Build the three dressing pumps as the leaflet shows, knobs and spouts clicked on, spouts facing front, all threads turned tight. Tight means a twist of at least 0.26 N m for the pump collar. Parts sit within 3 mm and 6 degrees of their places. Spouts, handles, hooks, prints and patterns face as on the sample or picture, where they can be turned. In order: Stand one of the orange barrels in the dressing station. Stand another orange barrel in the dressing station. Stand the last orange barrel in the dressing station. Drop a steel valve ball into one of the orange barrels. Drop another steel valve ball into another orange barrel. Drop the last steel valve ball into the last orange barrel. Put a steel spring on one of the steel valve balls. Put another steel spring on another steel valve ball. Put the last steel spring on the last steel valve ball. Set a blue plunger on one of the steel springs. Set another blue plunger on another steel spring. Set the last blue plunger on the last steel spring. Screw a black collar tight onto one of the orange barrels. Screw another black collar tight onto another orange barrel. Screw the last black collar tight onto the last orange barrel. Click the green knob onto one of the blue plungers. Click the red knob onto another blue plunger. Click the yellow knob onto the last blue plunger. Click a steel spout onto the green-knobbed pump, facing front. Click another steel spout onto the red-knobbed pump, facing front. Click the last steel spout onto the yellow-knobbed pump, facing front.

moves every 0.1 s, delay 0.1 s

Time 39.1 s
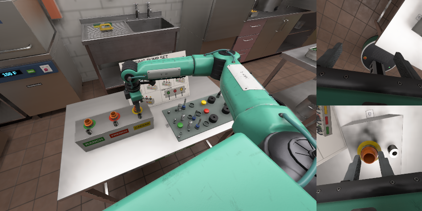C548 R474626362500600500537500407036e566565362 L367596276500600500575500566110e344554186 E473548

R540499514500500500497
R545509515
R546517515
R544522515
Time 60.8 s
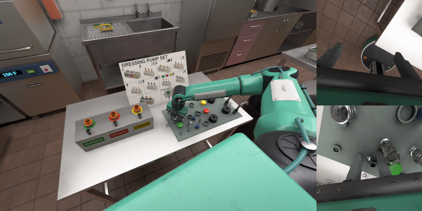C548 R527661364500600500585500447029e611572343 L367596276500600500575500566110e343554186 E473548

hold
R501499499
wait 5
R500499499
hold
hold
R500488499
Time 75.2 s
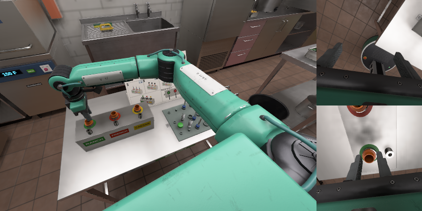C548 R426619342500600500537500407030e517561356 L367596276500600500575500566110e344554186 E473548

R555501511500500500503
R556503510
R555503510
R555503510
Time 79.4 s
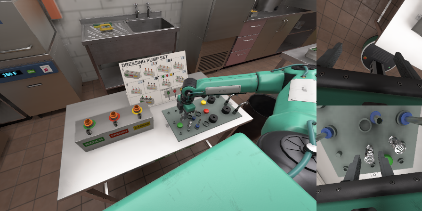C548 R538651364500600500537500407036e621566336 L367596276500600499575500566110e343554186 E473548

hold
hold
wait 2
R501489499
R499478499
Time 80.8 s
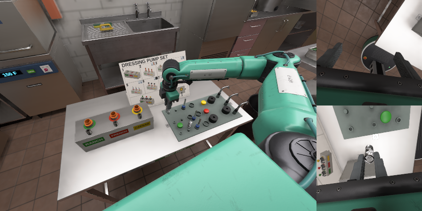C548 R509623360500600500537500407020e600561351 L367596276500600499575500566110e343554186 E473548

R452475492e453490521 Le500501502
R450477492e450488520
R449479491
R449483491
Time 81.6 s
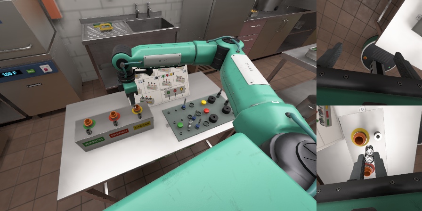C548 R465608354501600499537499407020e556554363 L367596276500600499575500566110e344554186 E473548

R448493491
R452495492
R467504495
R483512497
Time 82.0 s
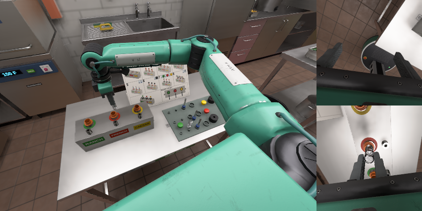C548 R445607351501600500537500407020e537554362 L367596276500600500575500567110e344554186 E473548

R496511499
R501504500
hold
hold
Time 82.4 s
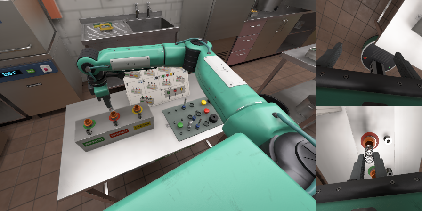C548 R443610351500600500537500407020e535555361 L367596276500600500575500566110e344554186 E473548

hold
hold
hold
R503499500
hold
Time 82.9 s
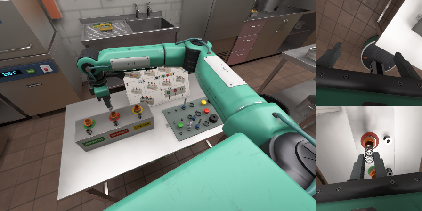C548 R443610351500600500537500407020e535555361 L367596276500600500575500566110e344554186 E473548

hold
hold
R500505499500500499500e495500499
R500511500499500499500e495503500
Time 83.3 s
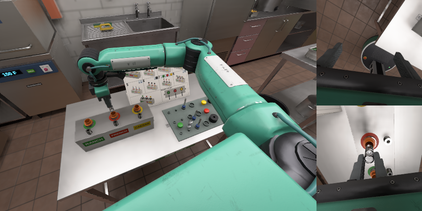C548 R444610351500600500537500407020e535555361 L367596276500600500575500566110e344554186 E473548

R501512500
R502511500
R501511499
R501513499
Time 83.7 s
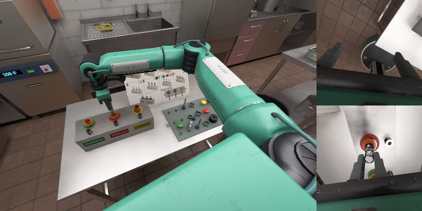C548 R443616351501600499537499407020e535558361 L367596276500600500575500566110e344554186 E473548

R501516499
R502519500
R502519500
R501515500
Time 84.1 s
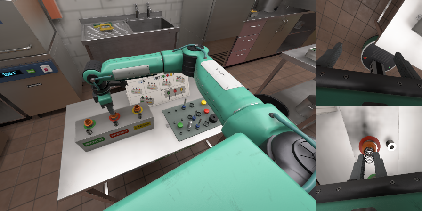C548 R443624351501600499537499407020e535562361 L367596276500600500575500566110e344554186 E473548

R501508499
hold
hold
R502499500500500500510
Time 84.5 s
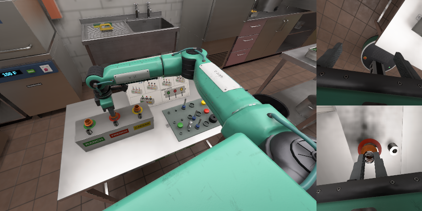C548 R443627351501600499537499407020e534563361 L367596276500600500575500566110e344554186 E473548

hold
hold
hold
R501497499
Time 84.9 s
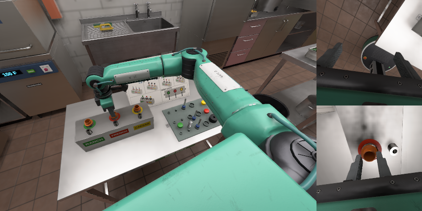C548 R443627351501600499537499407030e534563361 L367596276500600500575500566110e344554186 E473548

R502488499
R506480499
R523481500
R541487501500500500503
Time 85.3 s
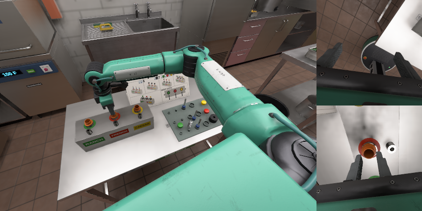C548 R445622351501600499537499407030e535561361 L367596276500600500575500566110e344554186 E473548

R552495501
R556501500
R556505500
R555506500500500500500
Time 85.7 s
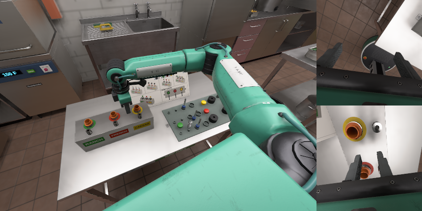C548 R469620351501600500537499407033e560560363 L367596276500600500575500566110e344554186 E473548

R556507500
R556507500500500500503e554499490
R555508501
R554509501
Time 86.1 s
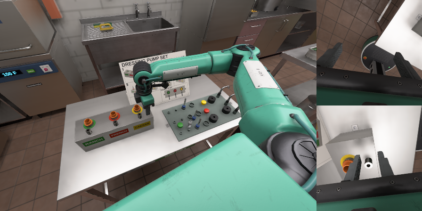C548 R489623351500600500537500407036e578560360 L367595276500600500575500566110e344553186 E473548

R555510501
R555511500
R554512500
R554512500e547499470
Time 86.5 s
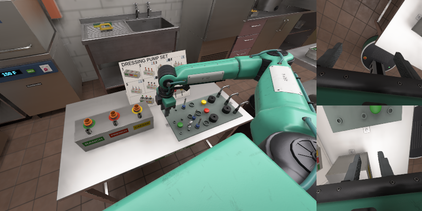C548 R515628351500600500537500407036e606561348 L367595276500600500575500566110e343554186 E473548

R555512501e547497466
R554512500e546497463
R553513500500500500500
R548514500
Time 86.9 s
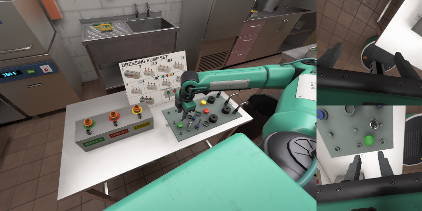C548 R537634351500600500537500407036e626561332 L366596276500600500575500566110e343554186 E473548

R533517500
R516518500
R505512500
hold
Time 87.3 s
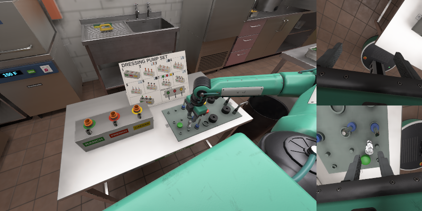C548 R546641351500600500537500407036e631561325 L366596276500600499575500566110e343554186 E473548

hold
hold
hold
hold
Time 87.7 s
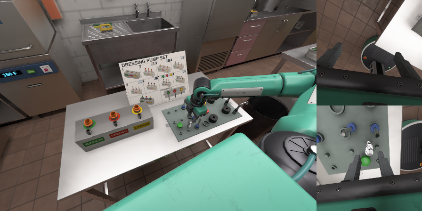C548 R546641351500600500537500407036e631561325 L366596276500600500575500566110e343554186 E473548

R499500499
hold
hold
hold
R501506499
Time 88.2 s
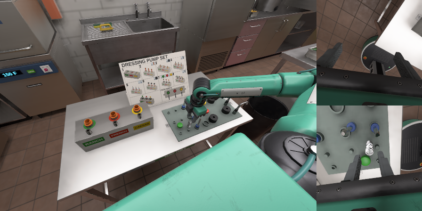C548 R546641351500600500537500407036e631561325 L366596276500600499575500566110e343554186 E473548

R501513499
R500517500
R500516500
R501513499
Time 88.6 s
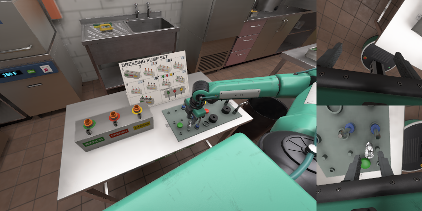C548 R546646351500600500537500407036e630562326 L366596276500600500575500566110e343554186 E473548

R501510499
hold
R500501499
hold
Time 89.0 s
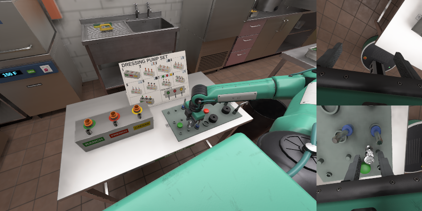C548 R546650351500600500537500407036e629564327 L366596276500600499575500566110e343554186 E473548

R500499499500500501481
hold
hold
hold
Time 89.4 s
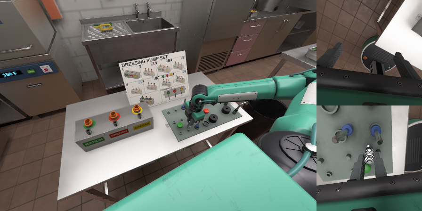C548 R546650351500600500537500407019e630564327 L366596276500600499575500566110e343554186 E473548

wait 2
R501489499
R498477500
R487468501
R474465503e483495519
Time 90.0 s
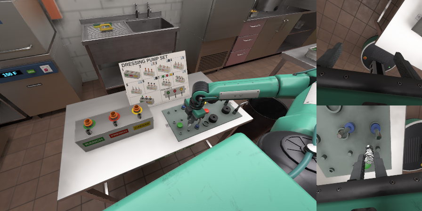C548 R544642351499600500537500407019e630562327 L366596276500600500575500566110e343554186 E473548

R461468505
R453473506
R449475506
R449475506
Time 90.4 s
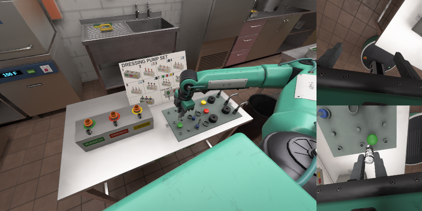C548 R526630354500600500537500407019e616561340 L366596276500600499575500566110e343554186 E473548

R449475505e452495533
R449475505501500500500e451492530
R449475506e449490527
R450476506
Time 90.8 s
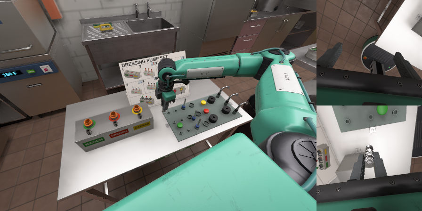C548 R504620357500600500537500407019e596558353 L367596276500600499575500566110e343554186 E473548

R450476506
R450475506
R451476506
R453479505
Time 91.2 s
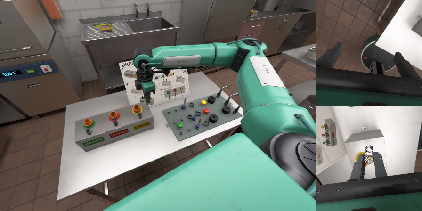C548 R482610360500600500537500407019e574554361 L367596276500600499575500566110e344554186 E473548

R466493504
R482507502
R494509501
hold
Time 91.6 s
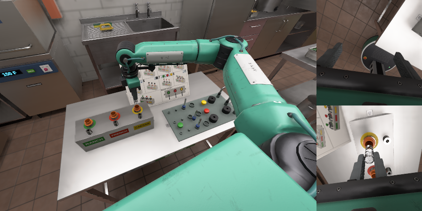C548 R472610362500600500537500407019e565554362 L367596276500600499575500566110e344554186 E473548

hold
hold
hold
hold
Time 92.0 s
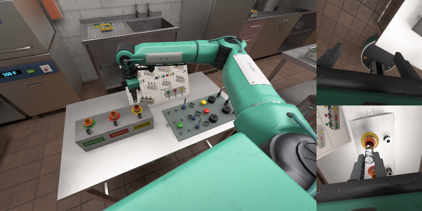C548 R472610362500600500537500407019e564554362 L367596276500600500575500566110e344554186 E473548

R502499499
R503499499
hold
hold
hold
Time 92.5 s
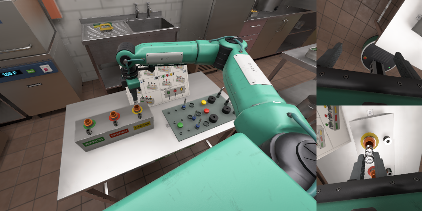C548 R472610362500600500537500407019e565554362 L367596276500600500575500566110e344554186 E473548

R501506500499500499500
R501512500
R501513500
R501511499
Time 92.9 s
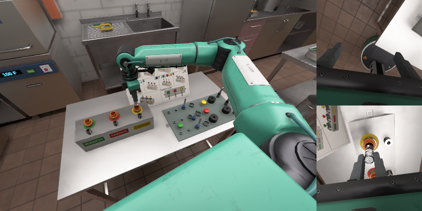C548 R472614362501600499537499407019e564556362 L367596276500600500575500566110e344554186 E473548

R502512499
R502514499e499505500
R501516500e499506500
R501518499e497507500
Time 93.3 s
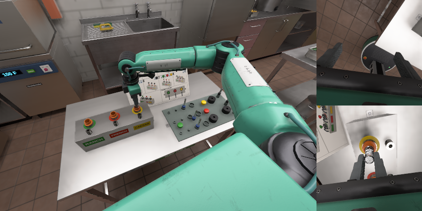C548 R472620362501600499537499407019e564559362 L367596276500600500575500566110e344554186 E473548

R501519499
R501516500
R501509500
hold
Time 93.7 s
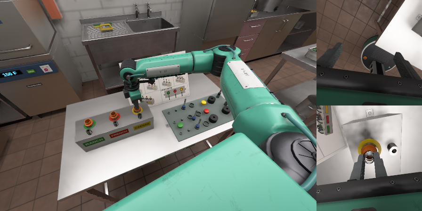C548 R472627362501600499537499407019e564562362 L367596276500600500575500566110e344554186 E473548

hold
R502499499500500500511
hold
hold
